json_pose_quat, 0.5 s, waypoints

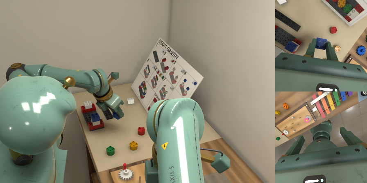R 404 -83 319, 0 0 -100, 0 -100 0, 110. L 327 499 121, 36 29 -89, 64 -77 1, 30. Base. Camera 304 -441 821, 9 84 -54, 99 -10 1
{"right": {"position": [0.404, -0.083, 0.319], "rotation": [0.000, -1.000, 0.000, 0.002], "gripper": 0.110}, "left": {"position": [0.327, 0.499, 0.121], "rotation": [0.078, -0.913, -0.330, -0.225], "gripper": 0.030}, "base": [0.000, 0.000, 0.000]}

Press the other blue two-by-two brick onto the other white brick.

{"right": {"position": [0.403, -0.083, 0.319], "rotation": [0.000, -1.000, 0.000, 0.001]}, "left": {"position": [0.209, 0.645, 0.104], "rotation": [0.044, -0.955, -0.181, -0.233], "gripper": 0.021}}
